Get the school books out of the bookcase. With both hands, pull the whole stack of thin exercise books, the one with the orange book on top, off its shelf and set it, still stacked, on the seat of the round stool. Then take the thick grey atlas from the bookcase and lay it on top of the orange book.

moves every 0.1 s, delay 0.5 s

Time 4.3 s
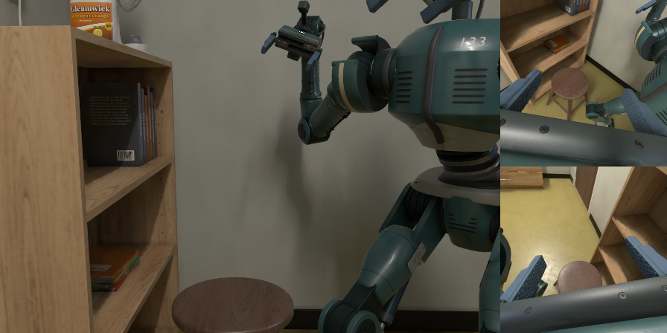C509 R523477534463546419409464522110e549525592 L556470423451548573584504554110e624505371

hold
R500502500 L500502500
R500506500e500506500 L500506500e500506500
R500511500e499511501 L500511500e500512500
R500516500e499516501 L500517500e499517500
R500521500e501521499 L500521500e500521500
R500526500e504527497 L500526500e502524500
R500524500e503524498 L500524500e502523500
R500521500e501521500 L500521500e501521500
R500520500e499520500 L500520500e500520500
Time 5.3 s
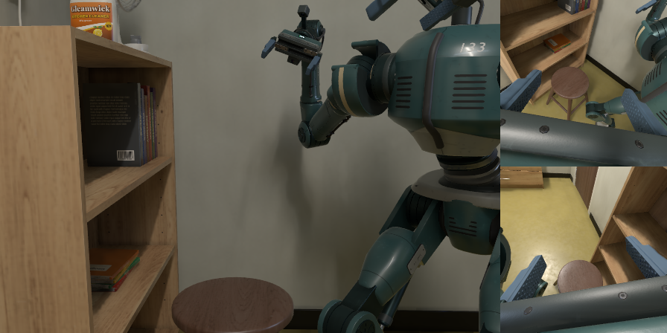C509 R523480534462546419409464522110e549528592 L556473423451548573584504554110e624507371

R500519500e499519501 L500519500e499519500
R500520500e499520501 L500520500e499520500
R500523500e501522500 L500522500e500522500
R500523500e501523499 L500523500e501523500
R500520500e500520500 L500521500e500520500
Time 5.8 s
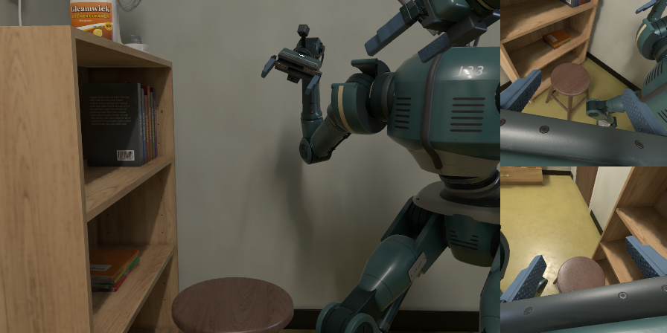C509 R523493534463546419409464522110e550540592 L556486423451548573584504554110e625519371

R500520500e499520500 L500520500e500520500
R500520500e499520500 L500520500e500520500
R500520500e500520500 L500520499e500520500
R500519500e500519501 L500519499e500519500
R500520500e500520500 L500520500e500520500
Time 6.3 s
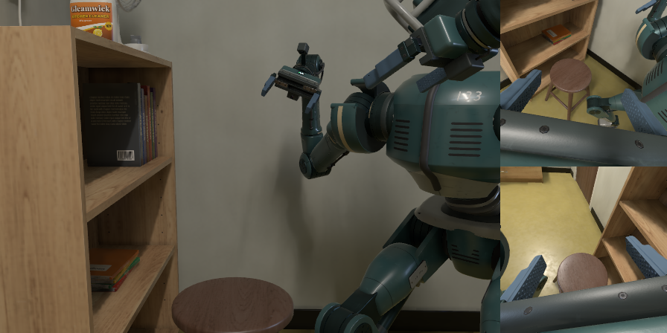C509 R523504534462546419409464522110e550552591 L556497423451548573584504554110e625531371

R500519500e499519500 L500519501e499519500
R500519500e500519500 L500519500e499519500
R500518500e499518501 L500518500e499518500
R500515500e496515503 L500515500e498516499
R500509500e496509503 L500509500e497510499
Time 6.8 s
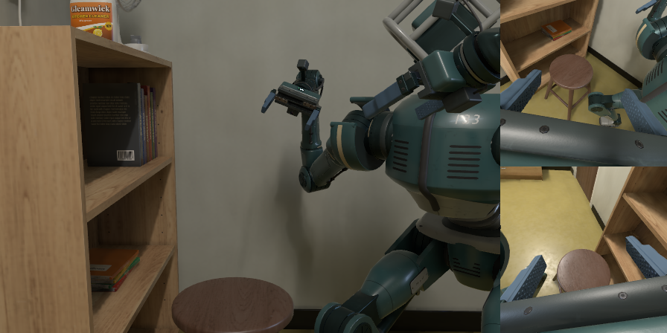C509 R523515534462546419409464522110e550562592 L556508423451548573584504554110e625541371

hold
hold
hold
hold
hold
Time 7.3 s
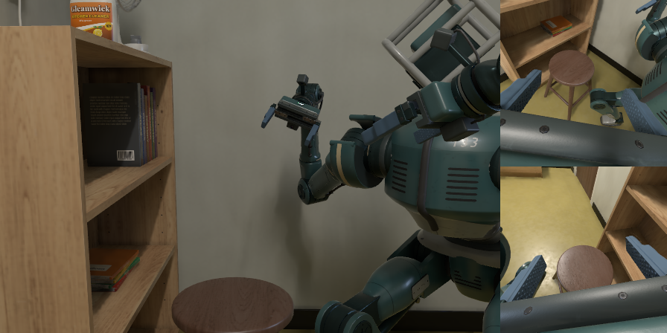C509 R523524534462546419409464522110e549572592 L556517423451548573584504554110e624551371

hold
R500500500
R500499498499500499500
R501497496498499498500e504497502
R501495495497499496500e506494504
R501493494497499495500e507493506
R501492492496498495500e509491507
R502490490495498494500e509490507
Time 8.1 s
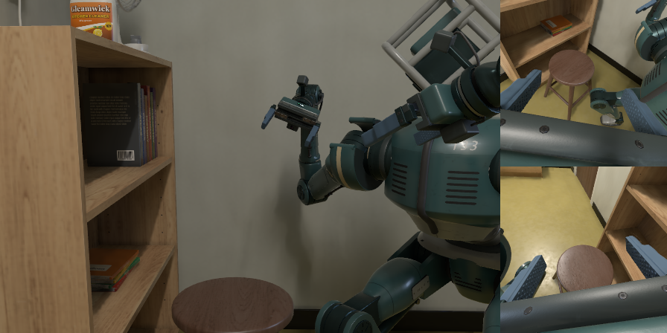C509 R523524534463546419409464522110e549573592 L556517423451548573584504554110e624552371

R502489489493499492500e510488507
R501487487493499490500e511486509
R499485486492499489500e511483509
R498483485491499488500e511480509
R497482484490500487500e512479509
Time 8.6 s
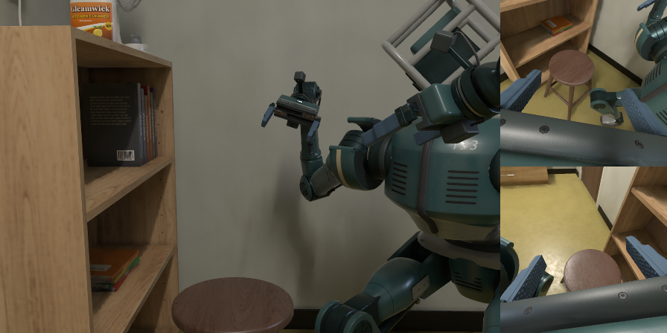C509 R524521531468544416407471521110e552569595 L556518423451548573584504554110e624552371

R495481484490501486500e512476509
R492480483489501484500e512473508
R489480482488502483500e512471507
R485480482488504482500e510470506
R481480482488505481500e506466504
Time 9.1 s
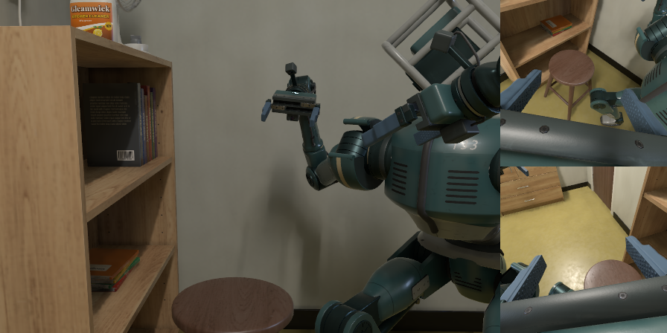C509 R524514524477537410403492521110e557560599 L556518423451548573584504554110e624552371

R477480482488506480500e506464503 Le500500500
R473483482487508479500e506464501
R468485483487510479500e504463499
R463489485488511478500e500462497
R460493486489513478500e498462495
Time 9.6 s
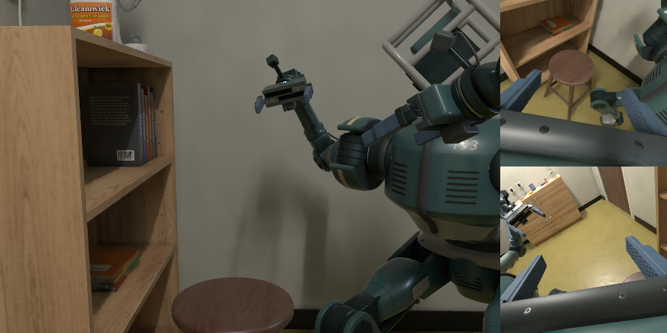C509 R519503514484525404406527523110e563545604 L556518423451548573584504554110e624552371

R457497488489514479500e495462492
R454502490489515480500e493463490
R452507493490517480500
R452512495491518481500
R452517498492519482500
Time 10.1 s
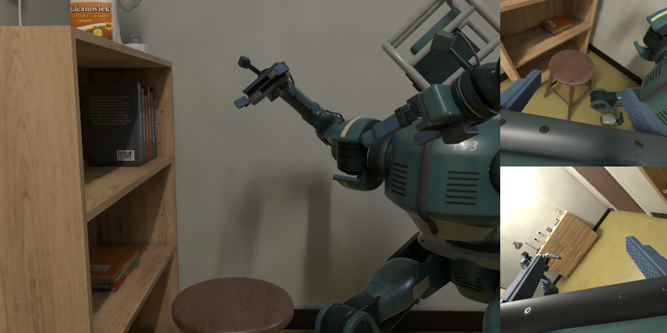C509 R504495505476511403429566525110e564525604 L556518423451548573584504554110e624552371

R453521501493519483500
R455524504494519484500
R458528507495520485500
R461530510497520486500
R465531512498519488500
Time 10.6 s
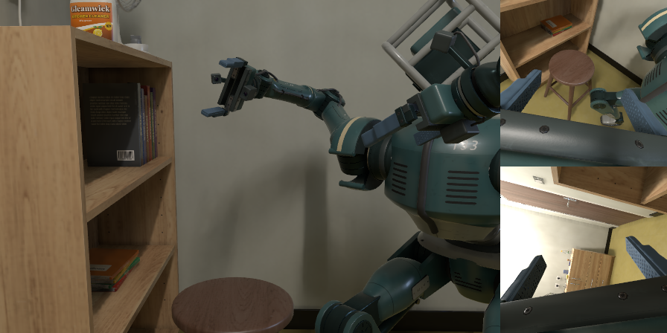C509 R479496500453507412467591525110e559505598 L556518423451548573584504554110e624552371

R469531514498519490500
R473531516498518491500e482487483
R477530516499517492500e483490484
R480529516500516493500e484490483
R484526516501515494500e485491483
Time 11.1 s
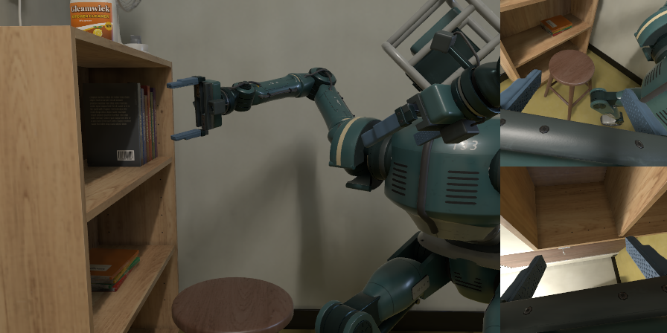C509 R455510502428517433504598520110e551490588 L556518423451548573584504554110e624552371

R487523516501513495500e487492485
R489520514501511496500e488494487
R492517512502510497500
R494514510502508498500
R496511508501506498500
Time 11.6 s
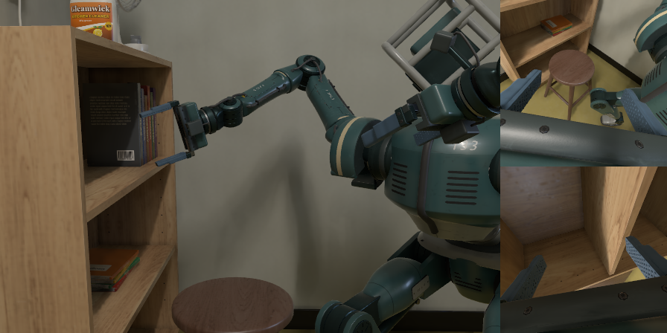C509 R441527510414529458526596512110e541483578 L556518423451548573584504554110e624552371

R497508506500504498500
R499504504
R500502502500501500500
R500501500
hold
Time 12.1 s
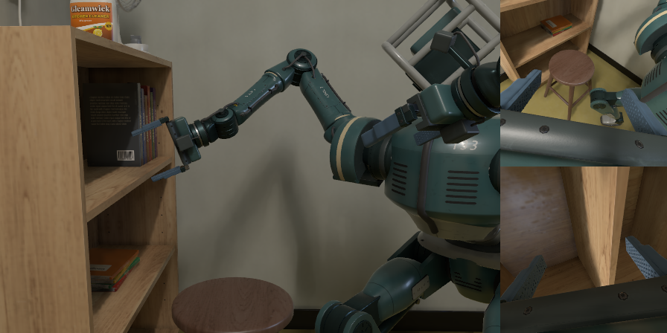C509 R435537517409536477535593509110e535480572 L556518423451548573584504554110e624552371

hold
R498507502e496508506
R495515505501500500496e490518514
R492528509
R489538512500500500494
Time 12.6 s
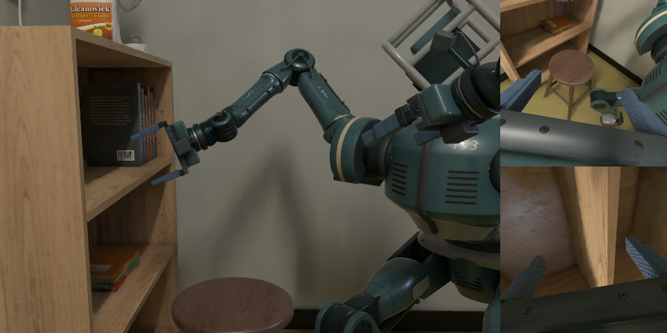C509 R435539519409537481537593507110e534480571 L556518423451548573584504554110e624552371

R487546514
R487547515500500500497
R487547515
R487547515500500500497
R499501500
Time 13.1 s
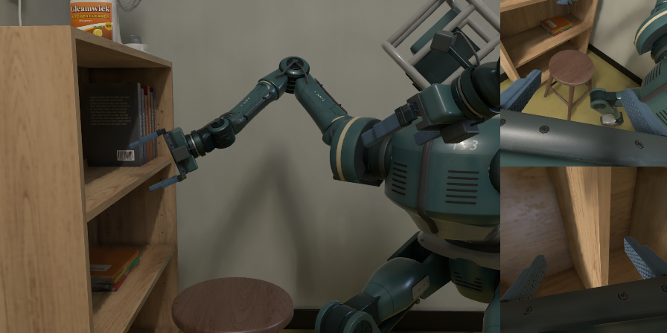C509 R433545521409537481537593508106e530487576 L556517423451548573584504554110e624552371

R499502500500500500504
hold
hold
hold
R507497502
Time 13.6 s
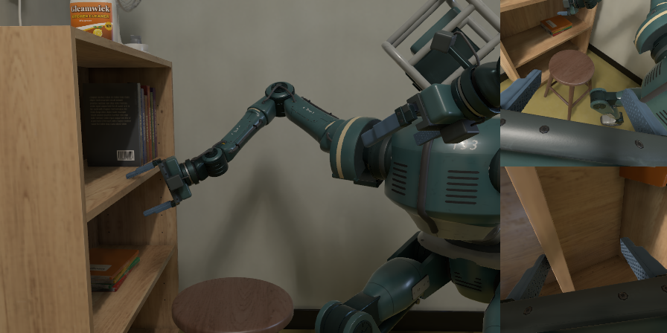C509 R428562526409537481536593507097e523502582 L556518423451548573584504554110e624552371

R515494504
R523489505
R528489506500500499497
R527498508500500499497
R521513509500500500496
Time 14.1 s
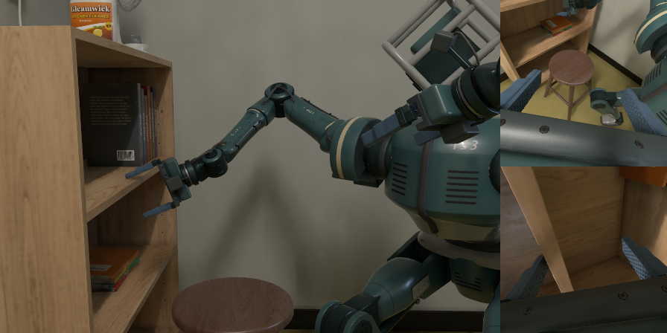C509 R427563526409536481536593507101e522503582 L556518423451548573584504554110e624552371

R510532510501500499500
R500545509501500499497
R492550510
R487548509
R480541508500500499500
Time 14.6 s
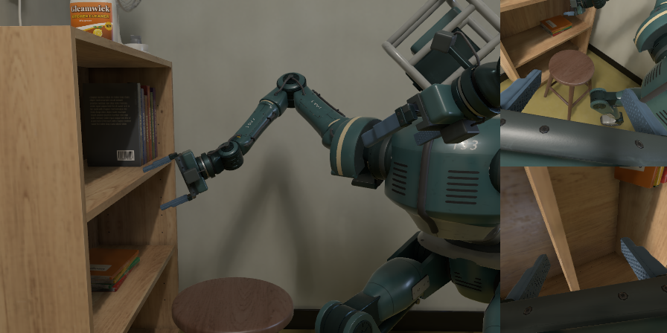C509 R439559530409537481536593507098e532496584 L556518423451548573584504554110e624552371

R474535508
R470531508
R469530507
R469529507
R471528507501500500500
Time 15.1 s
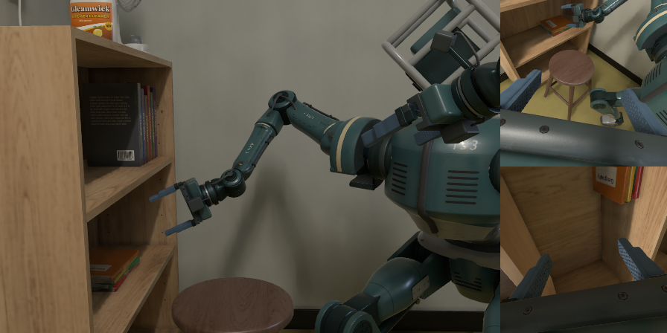C509 R439580535409538481537593508090e525510588 L556518423451548573584504554110e624552371

R477522506
R485514504
R492506502
R497502501500501500500
R500500500
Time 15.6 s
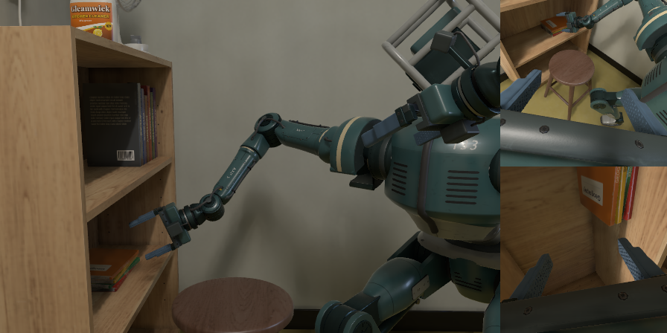C509 R423598538409538481537592507090e515527585 L556518423451548573584504554110e624552371

hold
R500501500
R498507498
R496515496
R492520495
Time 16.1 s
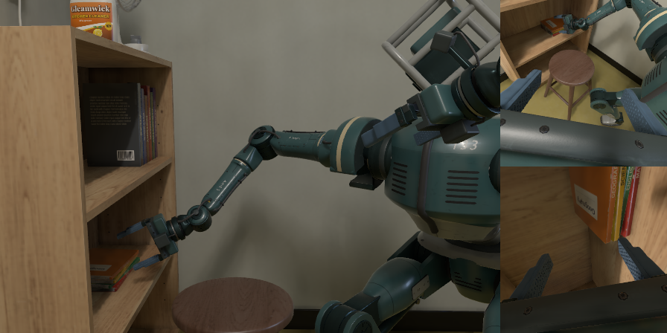C509 R415605540409538482537592508090e512534582 L556518423451548573584504554110e624552371

R488520495
R485512497
R483504499
R482500500
R483501500
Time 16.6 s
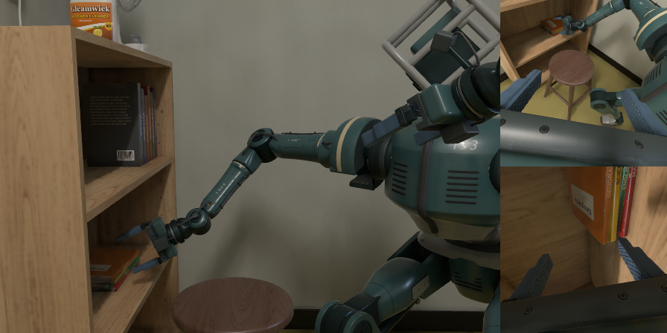C509 R414608539409538482537592508090e511537581 L556518423451548573584504554110e624552371

R485500500
R488500500
R493504500
R498510500
R500514500
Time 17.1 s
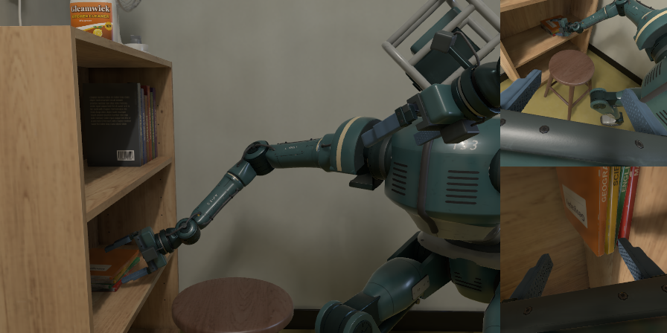C509 R406613538409538482537592508090e507546576 L556518423451548573584504554110e624552371

R500518500
hold
R501518499
hold
hold
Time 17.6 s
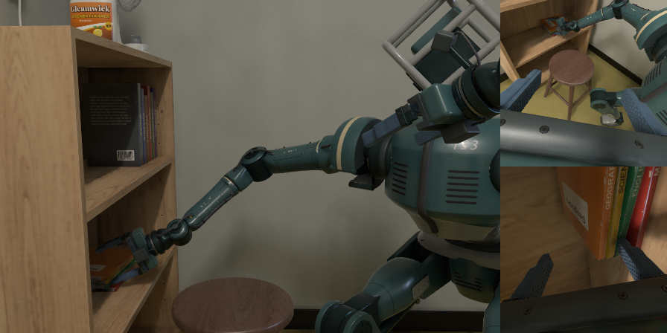C509 R401614538409537482537593508089e506549574 L556517423451548573584504554110e624552371

R507517501
R514517504
R521517506
R524512509
R525513511
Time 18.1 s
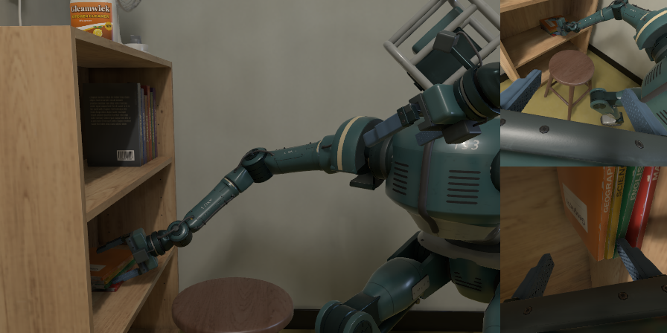C509 R401614538408536483535593507087e506550573 L556518423450548573584505554110e624552371

R526512511
R526512512
R527512512
R526512512
R527512513
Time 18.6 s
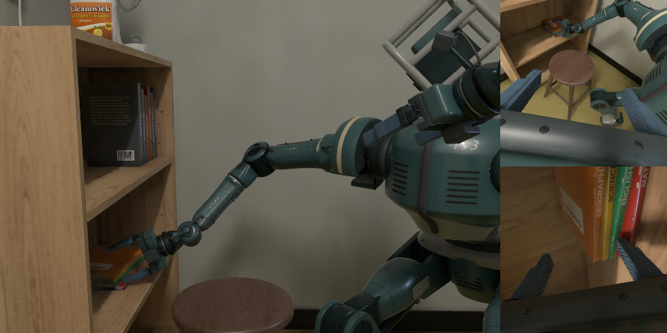C509 R408615542408536482535593507088e508546577 L556518423451548573584504554110e624552371

R528512513
R528512513
R528510513
R526507512501500496474
R523499513
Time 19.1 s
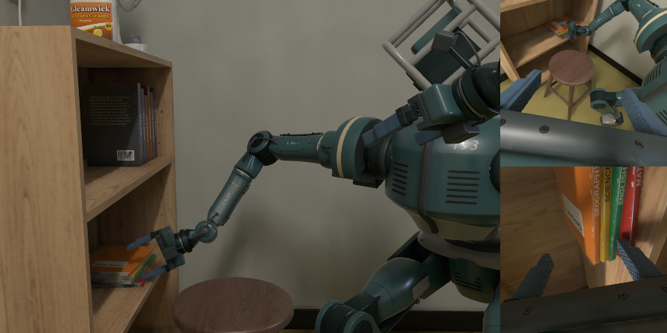C509 R419615548408535482534594507088e511538581 L556517423451548573584504554110e624552371

R521492515501500498460
R520496516500503503460
R520511515499505507465
R517526508498507511500
R512530501499509514500
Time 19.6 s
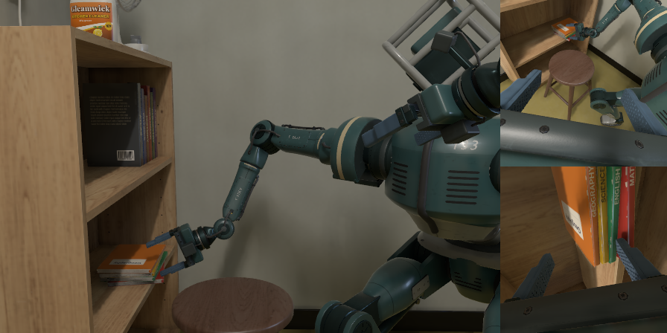C509 R432616555409537482536593507081e513530583 L556518423451548573584504554110e624552371

R505529494499509512500
R498521490499507510500
R492511488499504506500
R489504488
R492500492
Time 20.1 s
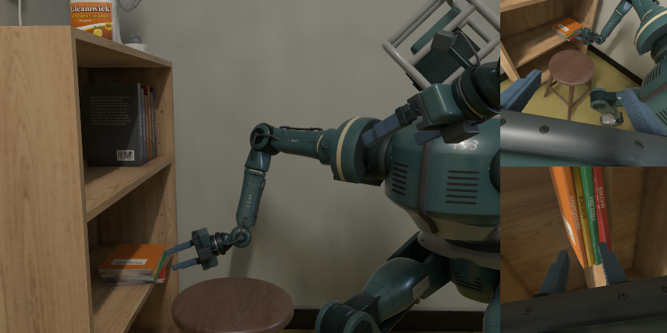C509 R441621561404526489526596503036e513532583 L556517423451548573584504554110e624552371

R497500497
hold
hold
R495501498
R491502497
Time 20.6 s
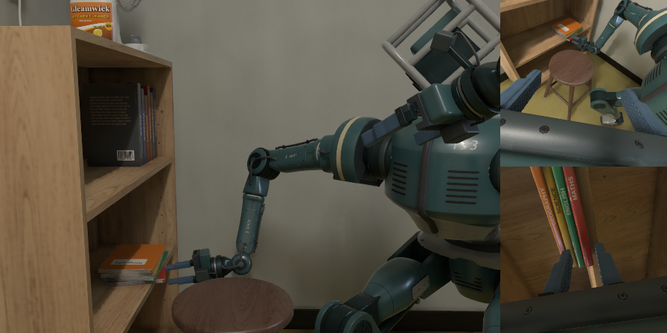C509 R439628556401514498514599500032e511550579 L556517423451548573584504554110e624552371

R489502497
R490502497
R493501497
R498501499
hold
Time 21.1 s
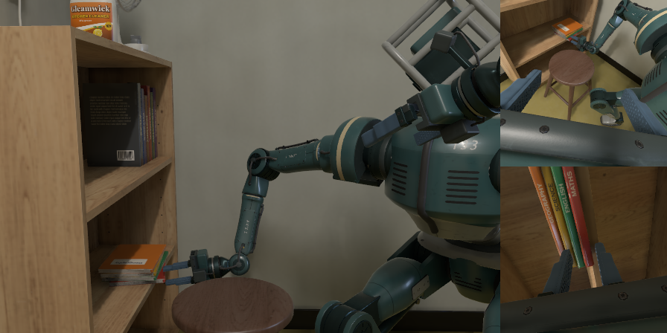C509 R437628555401515498515599500032e511550579 L556518423451548573584504554110e624552371

R500500500500500500468
R500500500
hold
hold
hold
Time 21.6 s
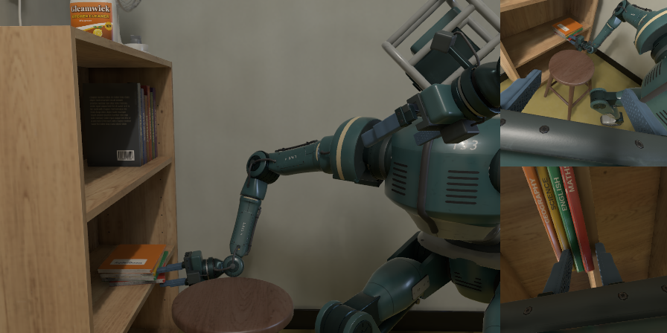C509 R434629554401515498515599500032e510552578 L556518423451548573584504554110e624552371

R500502500501500498500
hold
hold
hold
hold
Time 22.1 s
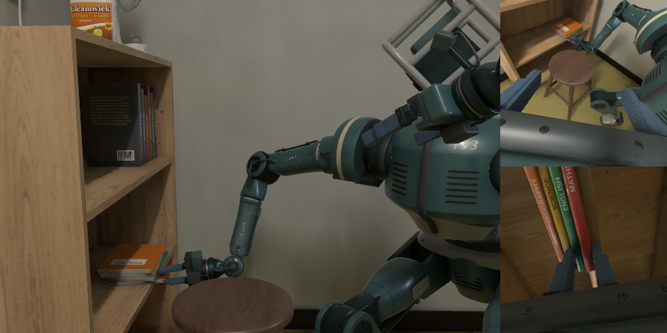C509 R434628554401513498513599500024e510553578 L556518423451548573584504554110e624552371

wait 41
R502502502501498497500
R505502504501496497500
R509502507501493497500
R511502509502490497500
R514502511502487497500
R515502513502486497500
R515502514502486497500
R514502513502487497500
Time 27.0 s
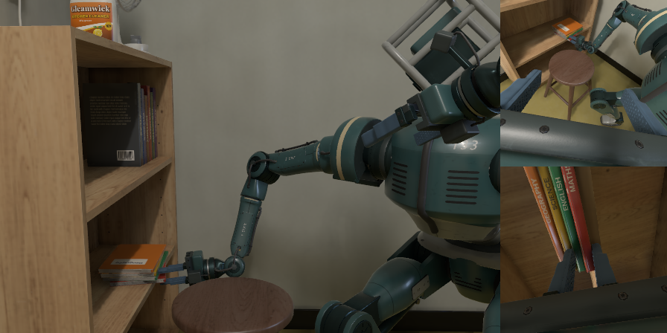C509 R434628555401512495512599500024e510553578 L556518423451548573584504554110e624552371

R514502512502487497500
R513501512502488497500
R509501510502491497500
R505501506502495498540
R503501503502498498540
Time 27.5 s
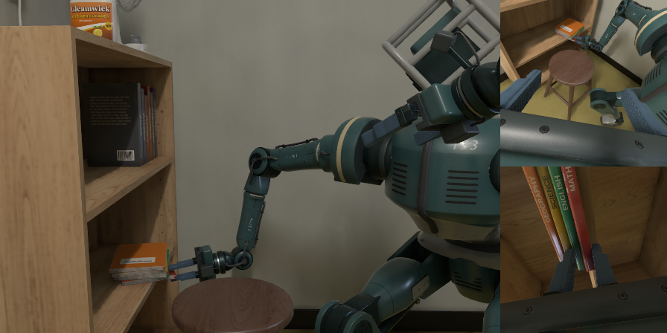C509 R441628561404512473512599502024e512549580 L556518423451548573584504554110e624552371

R501500501501499498540
R499499500501500499538
hold
hold
hold
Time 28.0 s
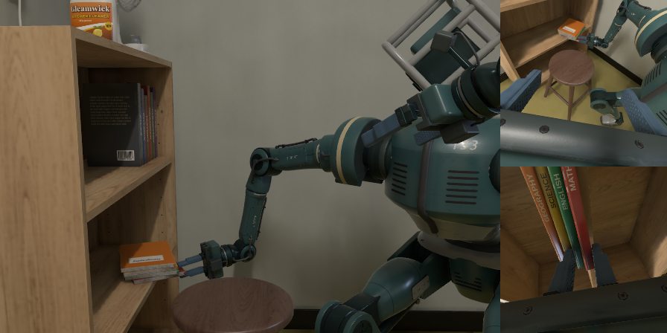C509 R446628566411513457512599505027e513549581 L556518423451548573584504554110e624552371

hold
hold
R500497500
R500493500
R500491500
